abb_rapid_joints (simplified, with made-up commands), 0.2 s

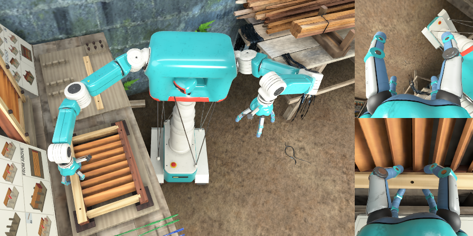R joints 62 66 -50 58 83 -93 28, 537 -529 74, -2 1 -100, 90 -43 -3, 61, tips 0 -37 123, 36 0 123, 0 37 123, -38 0 123. L joints 101 64 -56 99 -66 113 -25, 415 236 343, 0 0 -100, 0 -100 0, 126, tips 0 73 123, 73 0 123, 0 -73 123, -73 0 123. Torso joints 385. Base. Camera 1067 -153 1253, -58 6 -81, 3 100 6
T_ROB_R: MoveAbsJ [61.9,66.0,-49.5,57.5,82.9,-93.1,28.0], v10, fine, tool0;
T_ROB_R: g_MoveTo 60.7;
T_ROB_R: Set_thumb [0.0,-36.6,123.2];
T_ROB_R: Set_index [35.7,0.0,123.0];
T_ROB_R: Set_middle [0.0,37.5,122.7];
T_ROB_R: Set_ring [-37.6,0.0,123.3];
T_ROB_L: MoveAbsJ [101.0,64.3,-56.0,99.4,-65.8,113.0,-25.5], v10, fine, tool0;
T_ROB_L: g_MoveTo 126.1;
T_ROB_L: Set_thumb [0.0,72.7,123.1];
T_ROB_L: Set_index [72.8,0.0,123.1];
T_ROB_L: Set_middle [0.0,-72.8,123.1];
T_ROB_L: Set_ring [-72.8,0.0,123.1];
Set_torso [385.3];
Set_base [0.0,0.0,0.0];

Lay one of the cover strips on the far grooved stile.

T_ROB_R: MoveAbsJ [61.9,66.1,-49.5,57.5,82.9,-93.1,28.0], v10, fine, tool0;
T_ROB_R: g_MoveTo 70.2;
T_ROB_R: Set_thumb [0.0,-40.3,123.1];
T_ROB_R: Set_index [40.8,0.0,123.0];
T_ROB_R: Set_middle [0.0,41.6,122.7];
T_ROB_R: Set_ring [-41.2,0.0,123.3];
